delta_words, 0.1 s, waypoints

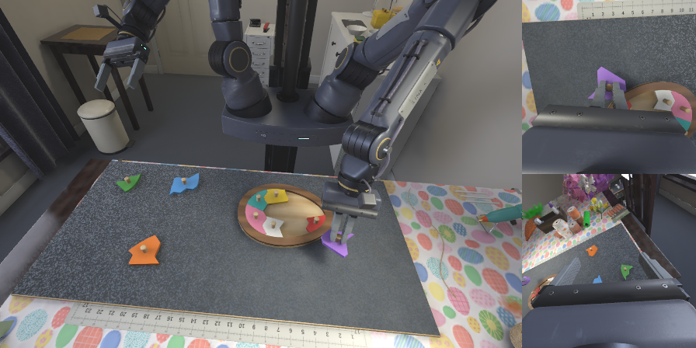R -365 299 613, -16 52 -84, -91 25 33, 110. L 192 496 301, -8 94 -34, -97 0 22, 12. Base. Camera 593, 2 71 71, 100 -3 0

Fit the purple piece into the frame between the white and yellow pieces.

R right 0 L left 39 down 1 away 35 ccw 7 close 12 B500500500
